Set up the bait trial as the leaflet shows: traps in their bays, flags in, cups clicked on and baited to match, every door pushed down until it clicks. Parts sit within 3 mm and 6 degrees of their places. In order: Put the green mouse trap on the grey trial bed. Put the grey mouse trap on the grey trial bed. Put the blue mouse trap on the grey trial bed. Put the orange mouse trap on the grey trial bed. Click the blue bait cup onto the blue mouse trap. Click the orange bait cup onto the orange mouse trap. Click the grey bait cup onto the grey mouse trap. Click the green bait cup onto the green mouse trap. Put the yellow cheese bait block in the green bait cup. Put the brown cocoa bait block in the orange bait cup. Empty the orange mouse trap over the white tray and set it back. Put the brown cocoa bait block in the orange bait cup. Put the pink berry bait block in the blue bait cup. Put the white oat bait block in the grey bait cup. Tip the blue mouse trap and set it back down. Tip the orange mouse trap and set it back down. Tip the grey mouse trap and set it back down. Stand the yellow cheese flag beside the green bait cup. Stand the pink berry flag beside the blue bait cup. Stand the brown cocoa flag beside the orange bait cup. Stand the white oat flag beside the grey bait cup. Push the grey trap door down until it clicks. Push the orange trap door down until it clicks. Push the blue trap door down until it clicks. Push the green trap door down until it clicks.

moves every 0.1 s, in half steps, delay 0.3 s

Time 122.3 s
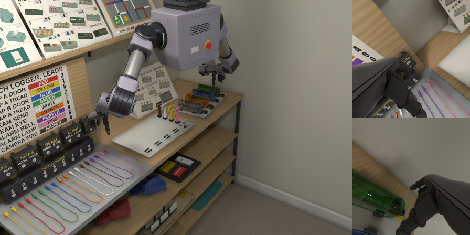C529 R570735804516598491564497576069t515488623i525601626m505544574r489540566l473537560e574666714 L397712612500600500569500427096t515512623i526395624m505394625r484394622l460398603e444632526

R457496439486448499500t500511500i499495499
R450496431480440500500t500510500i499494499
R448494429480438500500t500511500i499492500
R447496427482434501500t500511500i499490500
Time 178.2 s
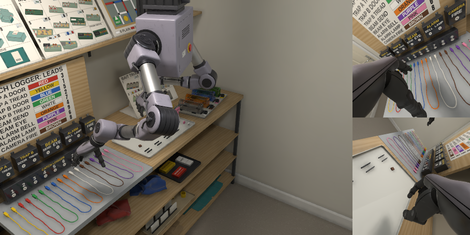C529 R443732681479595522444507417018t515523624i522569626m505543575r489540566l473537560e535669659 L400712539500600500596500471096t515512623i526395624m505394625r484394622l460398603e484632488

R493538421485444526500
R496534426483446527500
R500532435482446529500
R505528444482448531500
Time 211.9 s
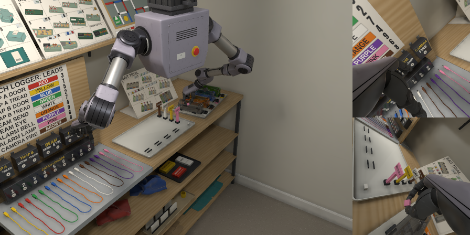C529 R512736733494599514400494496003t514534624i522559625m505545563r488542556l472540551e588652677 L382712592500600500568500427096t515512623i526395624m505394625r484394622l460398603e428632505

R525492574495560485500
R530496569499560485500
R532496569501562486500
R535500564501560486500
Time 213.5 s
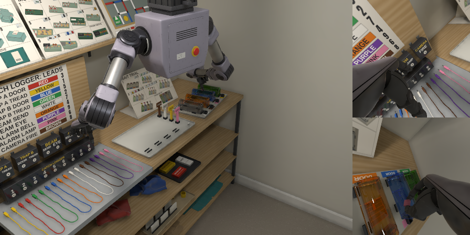C529 R541733781528595489509509599003t515534624i522559625m505545562r488543556l472540551e561666690 L382712592500600500568500427096t515512623i526395624m505394625r484394622l460398603e428632505

R546516503516552483500
R537518497513540486500
R525518495508526489500
R517512495503514494500
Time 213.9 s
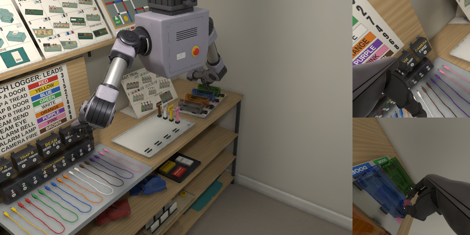C529 R551735784531594487548496588003t515534624i522559625m505545562r488543556l472540551e552668694 L382712592500600500568500427096t515512623i526395624m505394625r484394622l460398603e428632505

hold
hold
hold
hold
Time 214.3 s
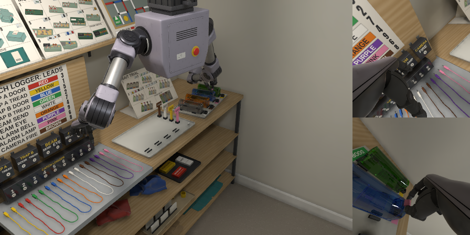C529 R557737784535593486565486575003t515534624i521559625m505545562r488543556l472540551e546669697 L382712592500600500568500427096t515512623i526395624m505394625r484394622l460398603e428632505

hold
hold
R497486493498500498500
R492470486497500495500
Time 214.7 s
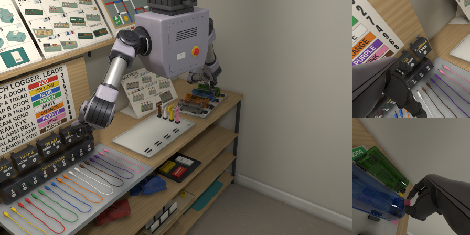C529 R557737784535593486565486575003t515534624i522559625m505545562r488543556l472540551e546669697 L382712592500600500568500427096t515512623i526395624m505394625r484394622l460398603e428632505

R477478469494500487500
R464502454492500480500
R458514451489500482500
R472512466490500486500
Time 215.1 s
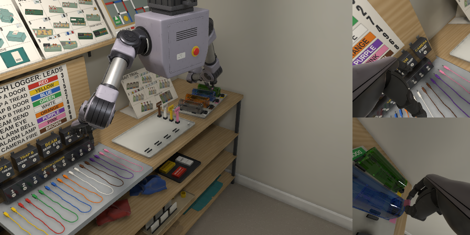C529 R557734783537592486565486575003t515534624i522559625m505545562r488543556l472540551e547669696 L382712592500600500568500427096t515512623i526395624m505394625r484394622l460398603e428632505

R485506483496500491500t501510497
R493504493
hold
R502500500
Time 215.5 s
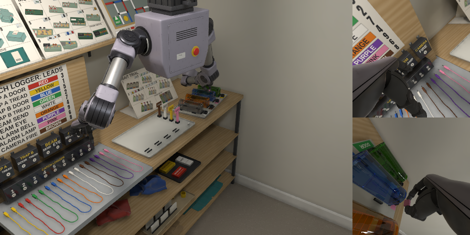C529 R551735774547586481563482576003t515534624i522559625m505545562r488543556l472540551e541672692 L382712592500600500568500427096t515512623i526395624m505394625r484394622l460398603e428632505

B500499500
B502491500
B504477500
B506467500
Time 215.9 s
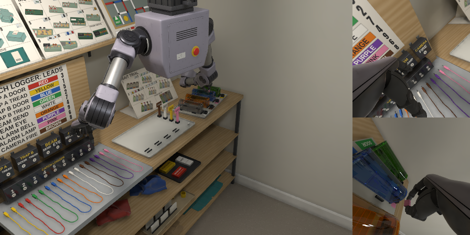C529 R550735773549585480563482576003t514534624i522559625m505545562r488543556l472540551e540673691 L382712592500600500568500427096t515512623i526395624m505394625r484394622l460398603e428632505

B506468500
B504481500
hold
hold
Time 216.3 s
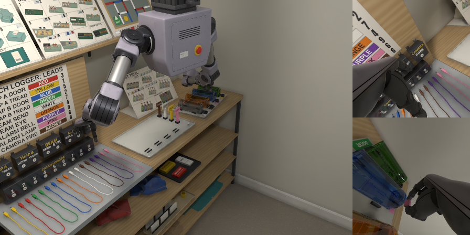C529 R556735781549585481563481576003t514534624i522559625m505545562r488543556l472540551e546673700 L388712600500600500568500427096t515512623i526395624m505394625r484394622l460398603e434632514

hold
hold
hold
Rt504510497i499489496
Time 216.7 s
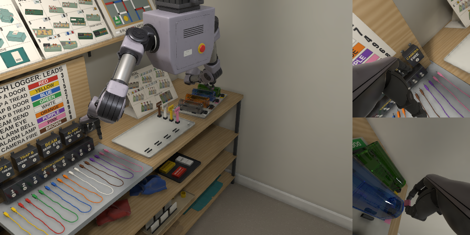C529 R557735783549585480563482576003t514534624i522559625m505545562r488543556l472540551e547673701 L389712602500600500568500427096t515512623i526395624m505394625r484394622l460398603e435632515

hold
hold
R512502492500502500500
R523504486498504498500
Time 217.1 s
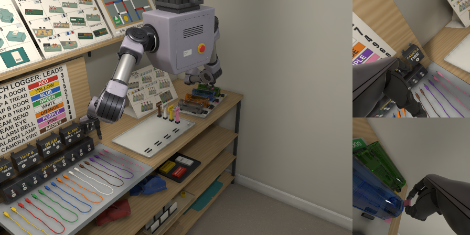C529 R557735783549585480563482576003t515534624i521559625m505545562r488543556l472540551e547673701 L389712602500600500568500427096t515512623i526395624m505394625r484394622l460398603e435632515

R523508486497504495500
R512512492497504493500
R503514496496502491500
R500514498496500491500
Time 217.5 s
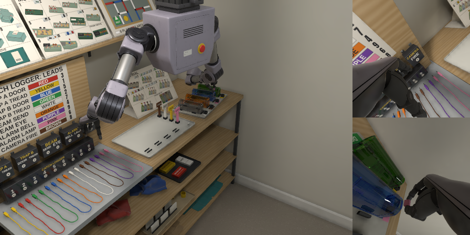C529 R561736781549584479564481575003t515534624i521559625m505545562r488543556l472540551e549673701 L389712602500600500568500427096t515512623i526395624m505394625r484394622l460398603e435632515

R498510502
R495506503498500498500
R495504503
R493502503
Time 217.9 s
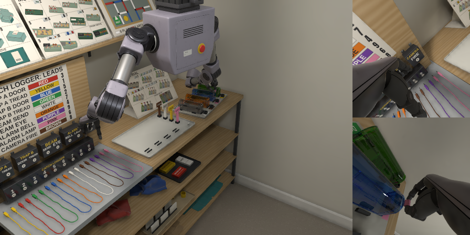C529 R561738781554581476563480575003t515534624i521559625m505545562r488543556l472540551e546673702 L389712602500600500568500427096t515512623i526395624m505394625r484394622l460398603e435632515

R493502503
hold
R498500502t501510497
hold
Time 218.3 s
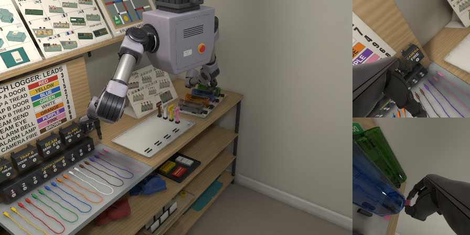C529 R560739781554580476563480575003t515534624i521559625m505545562r488543556l472540551e543673703 L389712602500600500568500427096t515512623i526395624m505394625r484394622l460398603e435632515

hold
hold
R500494502503500505500
R497490504506500511500
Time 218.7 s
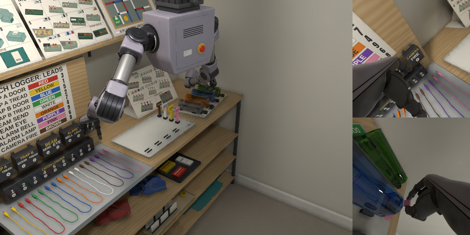C529 R560739782554581476563480575003t514534624i521559625m505545562r488543556l472540551e542672703 L389712602500600500568500427096t515512623i526395624m505394625r484394622l460398603e435632515

R495490503511498518500
R493496505514498521500
R493498503513500519500
R495500503508500514500
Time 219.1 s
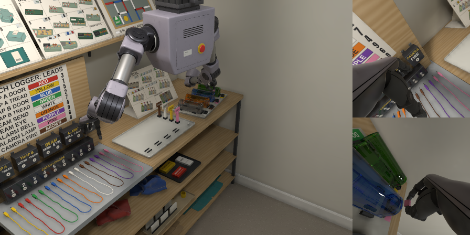C529 R559738782550584478564481574003t514534624i521559625m505545562r488543556l472540551e545673702 L389712602500600500568500427096t515512623i526395624m505394625r484394622l460398603e435632515

R498500502
R500500500502500502500
hold
Rt503510497
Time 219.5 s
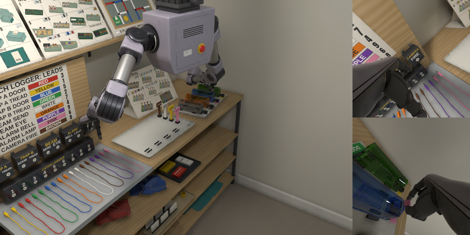C529 R558738783540591485566483573003t514534624i521559625m505545562r488543556l472540551e551673699 L389712602500600500568500427096t515512623i526395624m505394625r484394622l460398603e435632515

hold
hold
hold
R502504500502502502500
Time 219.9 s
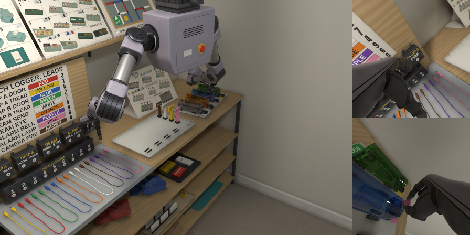C529 R558738783539591486566483573003t514534624i521559625m505545562r488543556l472540551e552673699 L389712602500600500568500427096t515512623i526395624m505394625r484394622l460398603e435632515

R504508499504504503500
R507510497
R507508497
R504506499
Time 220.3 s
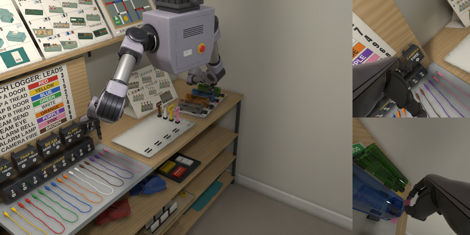C529 R558738783538591486567483572003t514534624i521559625m505545562r488543556l472540551e552673699 L389712602500600500568500427096t515512623i526395624m505394625r484394622l460398603e435632515

R502506500500500498500
R498504500497500493500
R496504501492500486500
R495502503491500484500
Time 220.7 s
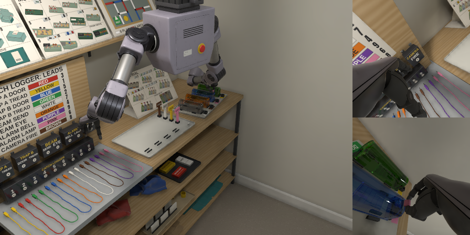C529 R559740783538591486567483572003t514534624i521559625m505545562r488543556l472540551e552673699 L389712602500600500568500427096t515512623i526395624m505394625r484394622l460398603e435632515

R493502503491500484500
R496502501491500484500
R496502501491500484500
R498502502494500489500
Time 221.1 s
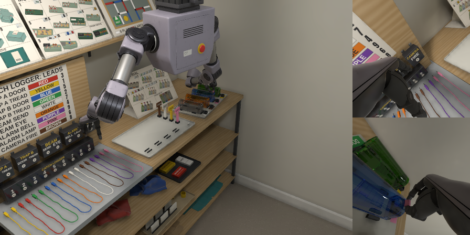C529 R559740783547586481566480573003t514534624i521559625m505545562r488543556l472540551e545673702 L389712602500600500568500427096t515512623i526395624m505394625r484394622l460398603e435632515

hold
hold
hold
Rt502505499i500495499
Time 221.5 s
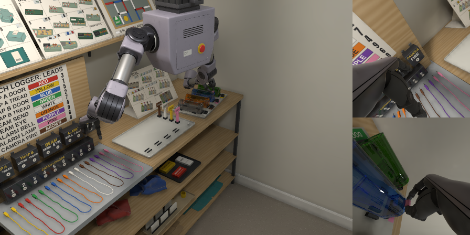C529 R558740783554581477564478574003t514534624i521559625m505545562r488543556l472540551e540672705 L389712602500600500568500427096t515512623i526395624m505394625r484394622l460398603e435632515

Rt500501500i500499500
Rt500499500i500501500
hold
Rt500499500i500501500
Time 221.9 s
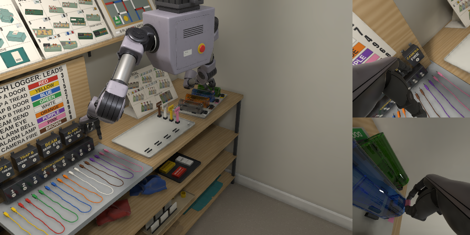C529 R558740783554581478564478574004t515533624i522560625m505545562r488543556l472540551e539672705 L389712602500600500568500427096t515512623i526395624m505394625r484394622l460398603e435632515

Rt500499500i500501500
Rt500496500i500504500
hold
Rt500496500m500499503r500499503l500499502
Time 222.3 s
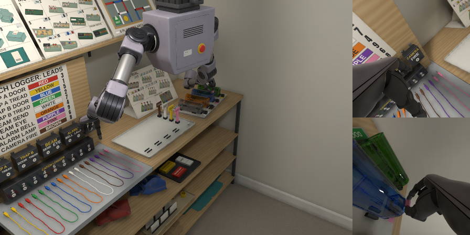C529 R558740783554581478564478574006t514532624i522561625m505545562r488543556l472540551e540672705 L389712602500600500568500427096t515512623i526395624m505394625r484394622l460398603e435632515

Ri500502500m500499506r500498506l501498505
Rt501498500m500500507r500498507l501498506
Rm500500506r500498506l501498506
Ri500501500m500500506r500499505l500499504
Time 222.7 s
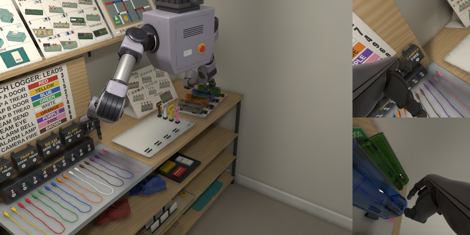C529 R558740783554581478564478574011t514528624i522565625m505544564r488542557l472540552e540672705 L389712602500600500568500427096t515512623i526395624m505394625r484394622l460398603e435632515

hold
Rm500500503l500500501
Rl500500501
hold
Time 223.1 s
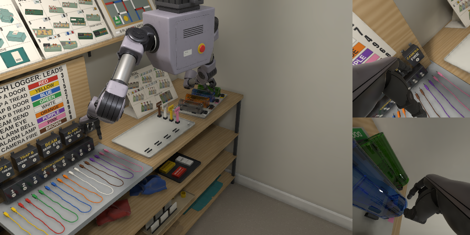C529 R558740783554581478564478574013t515527624i522566625m505544572r489540565l473537558e540672705 L389712602500600500568500427096t515512623i526395624m505394625r484394622l460398603e435632515

R500498500t500496500i501505500
R500494500t500494500i501506500
R500480500
R498460498500498500500
R490454490491486502500
R472464476478470506500
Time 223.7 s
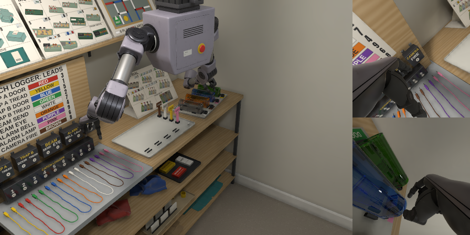C529 R558740783554581477564478574020t515522624i523571625m505544574r489540566l473537560e540672705 L389712602500600500568500427096t515512623i526395624m505394625r484394622l460398603e435632515

R458480465468456510500
R453494460463448511500
R453502458463442513500
R453506456465440514500
